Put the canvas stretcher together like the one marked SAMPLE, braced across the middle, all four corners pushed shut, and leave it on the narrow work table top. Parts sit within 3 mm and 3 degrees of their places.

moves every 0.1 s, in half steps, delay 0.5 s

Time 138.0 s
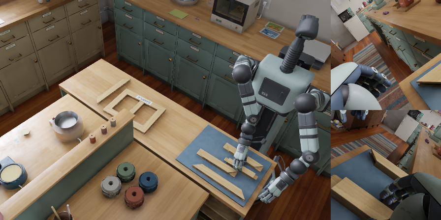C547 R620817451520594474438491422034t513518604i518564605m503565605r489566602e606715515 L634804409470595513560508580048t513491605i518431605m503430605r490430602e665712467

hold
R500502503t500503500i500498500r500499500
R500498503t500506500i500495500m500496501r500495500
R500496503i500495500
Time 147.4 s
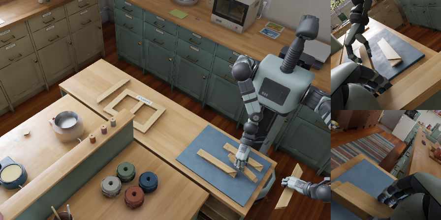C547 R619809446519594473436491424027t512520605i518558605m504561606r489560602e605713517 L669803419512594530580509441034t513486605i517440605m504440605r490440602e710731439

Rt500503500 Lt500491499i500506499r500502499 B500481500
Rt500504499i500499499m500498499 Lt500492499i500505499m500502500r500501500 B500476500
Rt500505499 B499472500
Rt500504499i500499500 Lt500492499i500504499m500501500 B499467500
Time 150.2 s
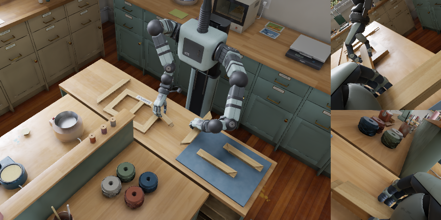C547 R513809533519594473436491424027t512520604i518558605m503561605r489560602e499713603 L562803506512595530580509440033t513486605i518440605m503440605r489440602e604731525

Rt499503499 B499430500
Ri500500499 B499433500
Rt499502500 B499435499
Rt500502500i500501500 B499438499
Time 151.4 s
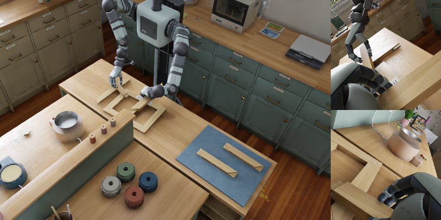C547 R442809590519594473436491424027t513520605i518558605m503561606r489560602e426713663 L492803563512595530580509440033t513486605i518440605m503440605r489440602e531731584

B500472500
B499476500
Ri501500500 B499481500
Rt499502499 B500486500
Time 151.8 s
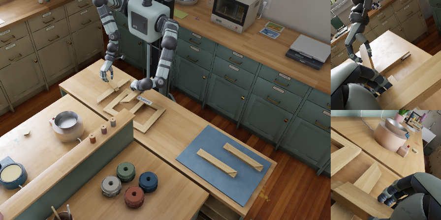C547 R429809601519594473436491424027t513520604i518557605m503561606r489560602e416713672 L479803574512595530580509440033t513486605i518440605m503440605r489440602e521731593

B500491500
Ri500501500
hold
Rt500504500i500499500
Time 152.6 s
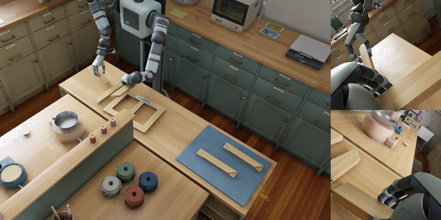C547 R416809612519594473436491424027t512520604i518557605m503561606r489560602e403713682 L466803585512594530580509440033t513486605i518440605m503440605r489440602e508731604

Rt500503500
Rt500502500
Ri500501500
hold
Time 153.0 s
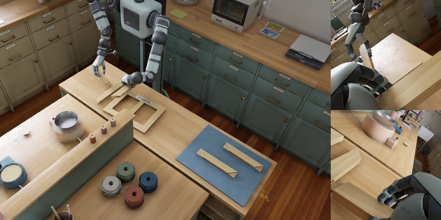C547 R417809611519594473436491424026t512521604i518557605m504561606r489560602e403713682 L466803584512594530580509440033t513486605i518440605m503440605r489440602e508731604

R498500501
R495506497
R488514492t500502500m500499500
R484528487500502500500
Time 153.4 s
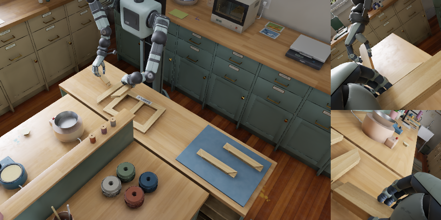C547 R416809612519594473436491424026t513520605i518557605m503561605r489560602e403713682 L466803584512594530580509440033t513486605i518440605m503440605r489440602e508731604

R484538485
R489542491
R495536497
R500522503
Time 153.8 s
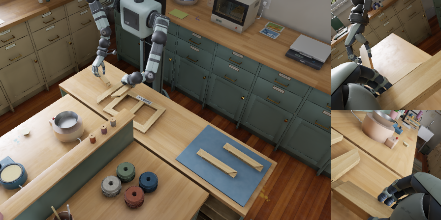C547 R416810611519594473436491424027t513520605i518558605m503561605r489559602e402714681 L466803584512594530580509440033t513486605i518440605m503440605r489440602e508731604

R500512506
R500510506502500499500
R500510503
hold
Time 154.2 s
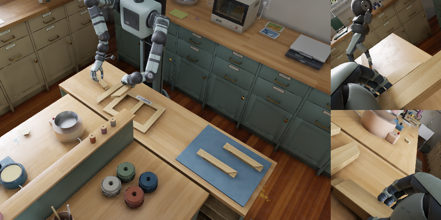C547 R413817608519595473435491425027t513520605i518558605m503561605r489559602e402720679 L466803584512594530580509440033t513486605i518440605m503440605r489440602e508731604

hold
R501510507503496500500
R501510507503490500500
R502510506502486499500
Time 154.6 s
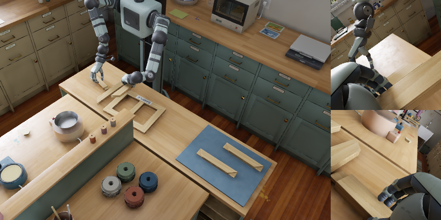C547 R413819608519594472435490425028t513519605i518558605m503561605r489559602e401722678 L466803585512595530580509440033t513486605i518440605m503440605r489440602e508731604

R504510507503486497500
R508510503504490499500
R513510500
R514510498
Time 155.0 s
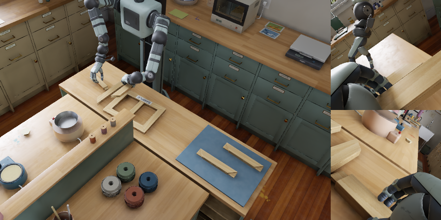C547 R413819608519594472436490424028t513519605i518558605m503561605r489559602e401722678 L466803585512595530580509440033t513486605i518440605m503440605r489440602e508731603

R513510500
R508510501
hold
hold
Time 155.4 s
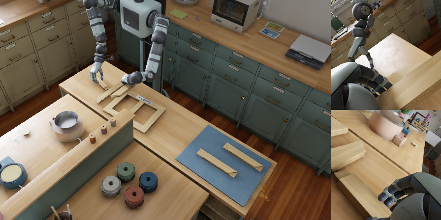C547 R413819608521594474442490419028t513519605i518559605m503561605r489559602e399721679 L466803585512595530580509440033t513486605i518440605m503440605r489440602e508731603

hold
R502510506502496499500
R502510506502492499500
R502510506504492499500
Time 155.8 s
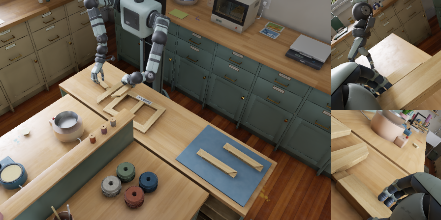C547 R414819606521594474442490419028t513519605i518558605m503561605r489559602e401722678 L466803585512595530580509440033t513486605i518440605m503440605r489440602e508731603

R502510506504492499500
R505510503
hold
hold
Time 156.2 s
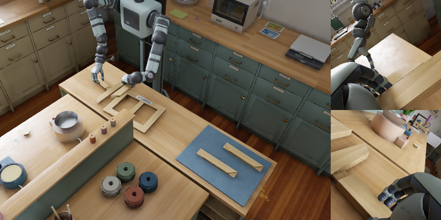C547 R414819606521594473443490418028t513519605i518558605m503561605r489559602e400722679 L466803585512595530580509440033t513486605i518440605m503440605r489440602e508731604

R507510505504494499500
R507510505504492499500 Lt501491499i499505499m500501500r501502500
R505510503502492499500
R507510505502492499500
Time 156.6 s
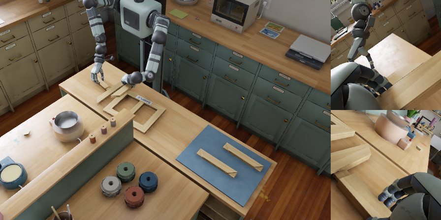C547 R414819606522594475446490416028t513519605i518559605m503560605r489559602e399721679 L466803585512595530580509440033t513486605i518440605m503440605r489440602e508731603

R507510505
R508510503504496499500
hold
hold
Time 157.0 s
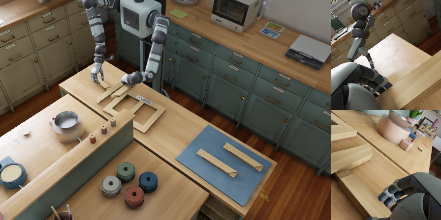C547 R414819606523594476449490415028t514519605i517559605m503560605r489559602e399721679 L466803585512595530580509440033t513486605i517440605m503440605r489440602e508731603

hold
R505510503503494497500
R503510503503492497500 Lt500492499m500502500
R503510503503492500500
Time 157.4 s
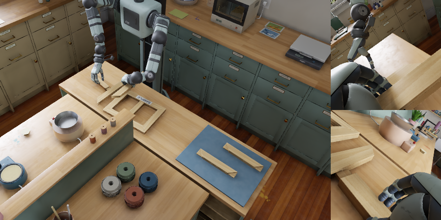C547 R415819606523594476451490413028t514519605i517559605m503560605r489559602e399721679 L466803585512595530580509440033t513486605i517440605m503440605r490440602e508731603

R507510502
Li501504500
Lt500493499
Lm500501499
Lt500494499i500504499
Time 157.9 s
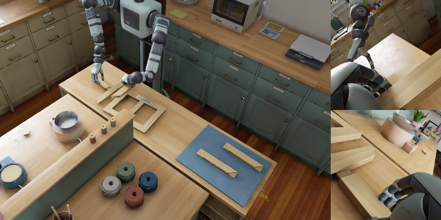C547 R415819606524594477453490412028t514519605i518559605m503560605r489559602e398722680 L466803585512595530580509440033t513486605i517440605m503440605r490440602e508731603

Lt499496499i500503499
R502510506 Li500502499m501500500r500501500
R499510508 Lt500493499i500503499m500501500
R496510511504494499500 Lt500489499i500506499m500502500
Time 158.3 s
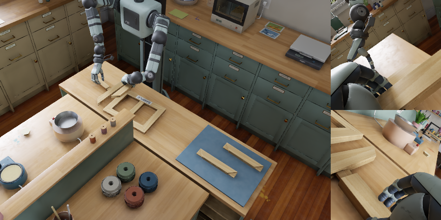C547 R415819606524594477454490412029t514518605i518559605m503560605r489559602e398722680 L466803585512595530580509440033t513486605i517440606m503440606r490440602e508731603

R496508511504490499500 Lt501485497i500508498m500504499r500503499
R498508510503488500500
R502508509503490500500 Lt501487498m500503499
R504508507503492500500 Li499507499
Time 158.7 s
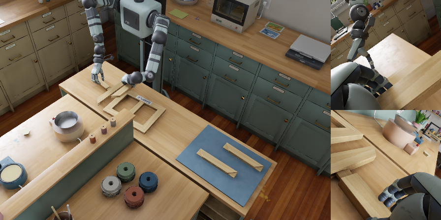C547 R415819606524594477454490412029t514518605i518559605m503560605r489559602e398722680 L466803585512595530580509440034t513487604i518440605m503440605r490440602e508731603

R507510505 Lt500488499r500502499
hold
Lt500489499i500507499m500502500r500501500
Lt499491499i500505499m500501500
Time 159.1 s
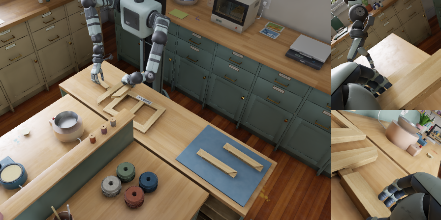C547 R415819606525594478459490409029t514519605i518560605m503560605r489559602e396721680 L466803584512594530580509440032t513485604i518440605m503440605r490440602e508731604

Lt499494499i501504499
Lt499496499i500503499r500501500
R502508509 Lt499497500m500501500
R498508510503498497500 Li500502500
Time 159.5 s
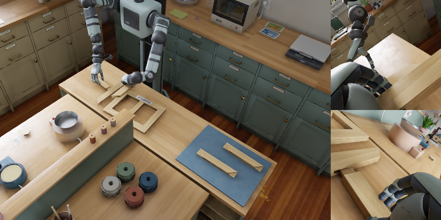C547 R415819606526594479462490408029t514519605i518561605m503560605r489559602e396721681 L466803585512595530580509440033t514486605i517440605m503440605r490441602e508731604

R496508511503494497500 Lt500492499i500504500
R498508513503490500500 Lt501490498
R499508511503488500500 Lt501492498i500504499
R501508510503490500500 Lt500495499
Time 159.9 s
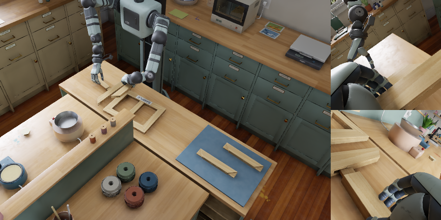C547 R415819606526594479462490408029t514519605i518561605m503560605r489559602e396721681 L466803585512595530580509440034t513486605i517440605m503440605r490440602e508731604

R504508507t499504499m500499500 Lt500496499i500503499
R505508506504496499500i499494500 Lt500495499i500504499
Rt499506498i499493499m500498499r500499500 Lt500491499i500505499m500502499r500502499
R505508506t499507498i500492499 Lt500489499i500506499m500503499
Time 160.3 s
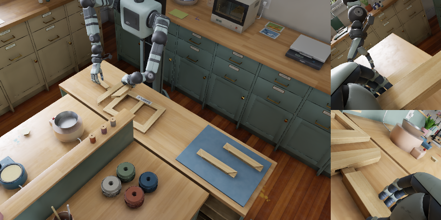C547 R415819607527594480465490407030t514519605i518562606m503561605r489559602e395721681 L466803584512594530580509440034t513486605i517440606m503440606r490440602e508731604

Lt500487499i500507499
Rt499510498i500491499m500497500r500499500
R504508507t499515496i500488498m500496499r500498500 Lt500489498i500506499r500501500
R501508510t500516496i500487498m500495499 Lt500491499i500505499m501502499
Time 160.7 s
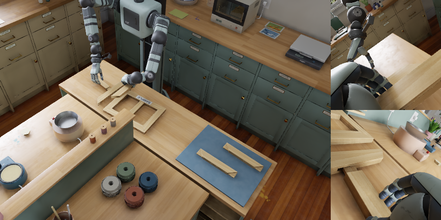C547 R414819607528594481469490405030t514519605i518563606m503561605r489559602e394722682 L466803585512595530580509440034t513486604i517440605m503440606r490440602e508731604

R499508511t499515497i500488498r500498500 Lt500494499i500504499m501501499
R498508513503494500500t499513497m500496499 Lt500495499i500503499r500501500
R496508514503490500500t499511497i499488498r500498500 Lm500501500
R496508511503488500500t498509498i499490498m501497499 Lt500493499i500504499
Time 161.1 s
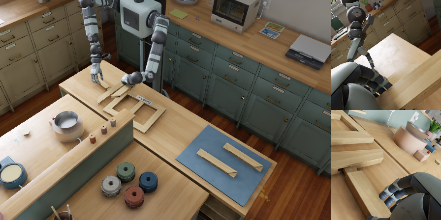C547 R415819607528594481469490405029t514520605i518563606m503560605r489558602e394722682 L466803585512595530580509440033t513486605i517440605m503440605r490440602e508731604

R499508508503488500500t498507498i499491498m501498499 Lt500488498i500506499m500503499
R502508506t498506499i500491499 Lt501486498i500508499m500504499r500502499
R504508505r500499500
Rt497511497i500489498m500497499
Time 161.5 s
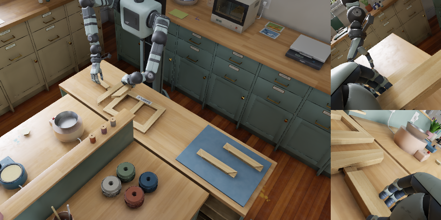C547 R414819608528594481471490405028t515521605i518564606m503560605r489556602e393722682 L466803584512594530580509440034t513486604i518440605m504440605r489440602e508731604

R505508506t497513497i500489498r500498500 Lt500488498
Rt497511497i500490498 Lt500490499i500506499m500502500r500501500
Lt500492499i500505499
Rt498509498i500492499m500498500 Lt500494499i500504499
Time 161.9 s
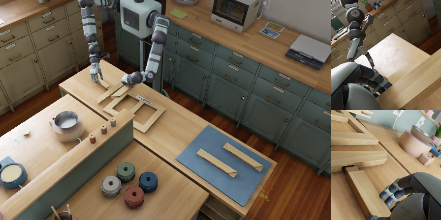C547 R414820608529594483476490403029t515520605i517564606m504560605r489554602e392722682 L466803585512595530580509440033t513486604i518440605m504440605r489440602e508731604

R501502504503498500500t499503500i500497500m500499500r500501500 Lt500495499m500501499r500501500
R500498506500500500500t500499500i500501500m500501500 Lt500496499i500503499
R498498504 Lt500494500
Rt500499500i500502500m500501500r500501500 Lt500490499i499505499m500502500
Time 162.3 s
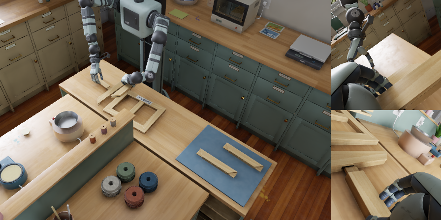C547 R414820608529594483476490403029t515520605i517563606m503560605r489553602e392722682 L466803585512595530580509440033t513486605i518440606m504440605r489440602e508731604

Ri500502500m500501500r500502500 Lt501486498i499507499m500503500
Rt500497500i500504500m500503500r500504500 Lt501485497i499509498m500504499r500502500
R500500503500506500500t499492500i500508500m500507500r500509500 Lt501487498i500508499
R501500502500512500500t498492500i500509500m500507500r500512500 Lt500490498i500507499m500503499
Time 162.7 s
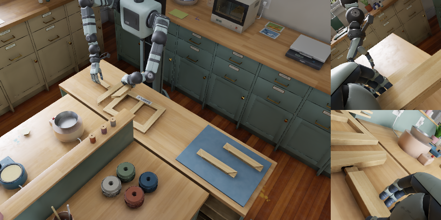C547 R414819608529594482476489404031t515519605i517563606m503561605r489554602e392722682 L466803584512594530580509440034t513487604i518440605m504440605r489440602e508731604

R504500502500520500500i500504500m500504500r500510500 Lt500492499i500506499
R505500503502528499500i500499500r500507500 Lt499493499i500505499m500502500
R505500503502532499500t499499500i500496500 Lt499494499i500504499m500501500
R504502502501534502500
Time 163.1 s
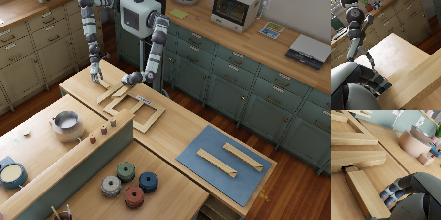C547 R414819608529594483476490404035t516517605i517566605m503563605r489556602e392722683 L466803584512594530580509440032t513485604i517440605m504440605r489440602e508731604

R504502502501534502500 Lt500494499
R503502503502532499500
R501502502502530499500 Lt500492499
R501504502500526500500e510524487 Lt500491499i500505499m500502499
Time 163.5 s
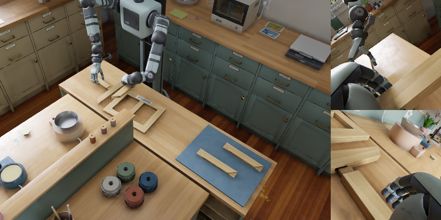C547 R415820608526594479460491409047t514510605i517571606m503568605r489568602e395721681 L466803584512594530580509440033t513486604i517440606m504440605r489441602e508731604

R503504503500516500500 Lt500490499
R500504503e492518497
Re493512498
R498500504
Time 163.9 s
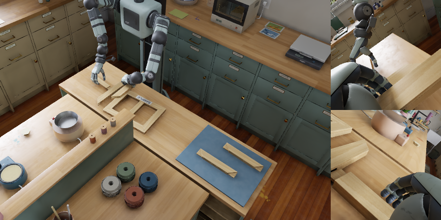C547 R415820607521594474439492421046t513510605i517569606m503568605r489569602e401722678 L466803584512594530580509440034t513486604i517440605m504440605r489441602e508731604

hold
hold
Rt499500499
Lt500492499
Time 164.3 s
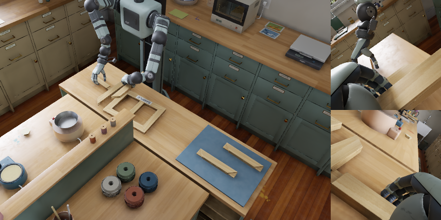C547 R415821607518594472432492427046t513510605i517569606m503568605r489569602e401725677 L466803584512594530580509440033t513486604i517440605m503440605r489441602e508731604

R498500504
hold
R498500504
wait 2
Rt500504500i500497500m500497500r500496500
Rt500506500i500493500m500495500r500495500
Ri500490500
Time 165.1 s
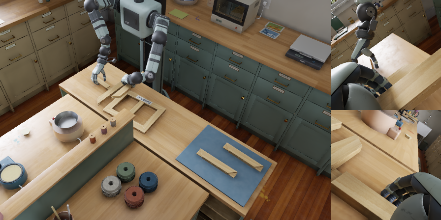C547 R415822607518594472432492427046t513510604i517569606m503568605r489569602e401725677 L466803584512594530580509440033t513486604i517440605m503440605r489441602e508731604

Rt500504500i500495500m500495500r500495500
Rt500504500i500496499m500495500r500495500
Rr500495500
Rt500503500i500498500m500497500r500495500
Rt500505500i500497500m500499500r500493500
Rt501518496i500490498m500496499r500493500
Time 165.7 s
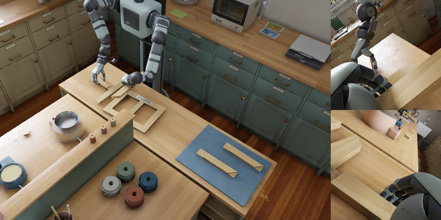C547 R415822607518594472432492427035t513515604i517562606m503564605r490566602e401725677 L466803584512594530580509440033t513486604i517440605m503440605r489441602e508731604

Rt503529490i500483495m501492497
Rt503526491i500484495r500495499
R498502504500496500500t502523493i500484496m500491498r500496499
R498502504500494500500t501518495i499487497m500492498
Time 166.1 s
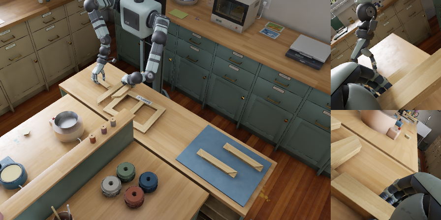C547 R415821607518594472432491427030t513517604i517560605m503560605r490562602e401725677 L466803584512594530580509440033t513486604i517440605m503440605r489441602e508731604

R495500504500492500500t500515496i499489498m500495499r500498499
R497500503502492499500t499511497i499492498m500496499r499499500
Rt499508498i500494498m500497499r499500500
R501500502t498506499i500495499m500498500r500501500
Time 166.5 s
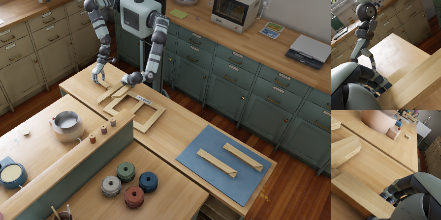C547 R415821607518594472432491427026t514520604i518559605m504559605r490559603e401725677 L466803584512594530580509440033t513486604i517440605m503440605r489441602e508731604

Rt498505499i500496499
Rt499506499
Rt499508499i500495499m500498499r500502500
hold
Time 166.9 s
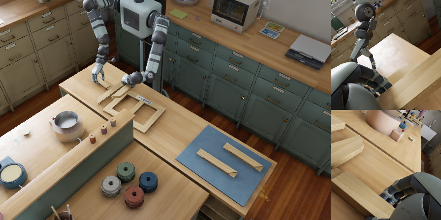C547 R414821607519595474436492423027t514519604i517559605m503558605r490558602e399725678 L466803584512594530580509440033t513486604i517440605m503440605r489441602e508731604

R498500501499496498500t499509498
R496500501497494500500i500494499m500497499
R497500500498494501500
R500500497500496500500t499510498
Rt499511498i500493499
R503500500500498500500t499512498
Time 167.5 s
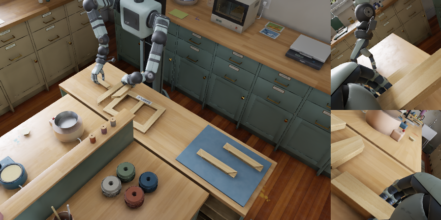C547 R414822607519595474436492423028t513518604i517559605m503559605r490560602e399725678 L466803584512594530580509440033t513486604i517440605m503440605r489441602e508731604

Rt500512498
Rt500511498i500493498
Rt499509498i500494498r500499500
Rt499507499i500495499
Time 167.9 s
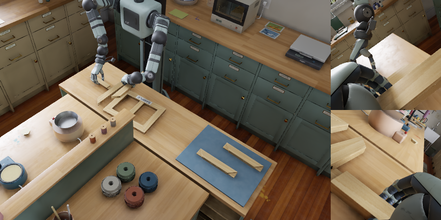C547 R414822607520594474439492421028t513518604i517559605m503559605r490560602e398725678 L466803584512594530580509440033t513486604i517440605m503440605r489441602e508731604

Rm501498499
R501500502t499509498i500494499m501497499
R504500499
R507500496500498500500
R510500494t500509498
R513500494t500510498i500493498
R516500491t500511498
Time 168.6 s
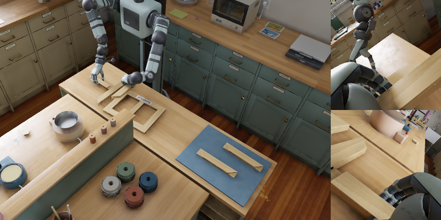C547 R414822606520595475440492421028t513518604i517559605m503559605r490560602e398725678 L466803584512594530580509440033t513486604i517440605m503440605r489441602e508731604

R516500491r500499500
R513500491t501512498i500493499m500496499
R509500495t501513497i500492498
hold
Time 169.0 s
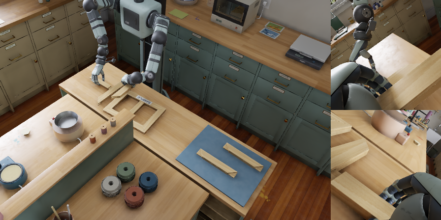C547 R416822605521595475440492420028t512518604i517559605m504559605r490560602e399725678 L466803584512594530580509440033t513486604i517440605m503440605r489441602e508731604

Rt501512497i500492498
hold
hold
Rt500506499i500497499m500498499
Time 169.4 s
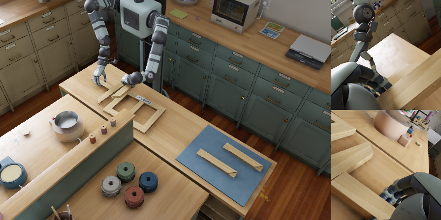C547 R418822603521595475440492420028t512518604i517558605m504559605r490559602e402726676 L466803584512594530580509440033t513486604i517440605m503440605r489441602e508731604

R501498504t500500501i499500500m500501500r500500501
R501496504t500499500i500501500r500501500
R500494503m500501500r500501500
R500490503t500499500i500501500m500501500r500502499
R500482503t500499500i500501500m500502500r500502500 L498496507
R500464503t500495500i500506500m500505500r500505500 L485498513
R494446505t500494500i500508500m500508500r500507500 L469498522
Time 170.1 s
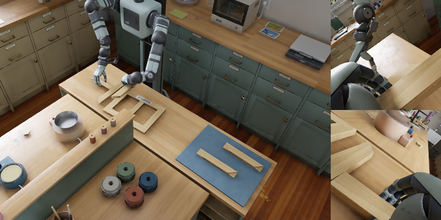C547 R419821603521595475440492420030t512517605i517559605m504560605r490560602e402726676 L466803584512594530580509440033t513486604i517440605m503440605r489441602e508731604

R476440518 L438498538
R456446532r500504500 L410498551500498500500
R428462551499502498500 L389500561
R406480565 L385500562500496500500
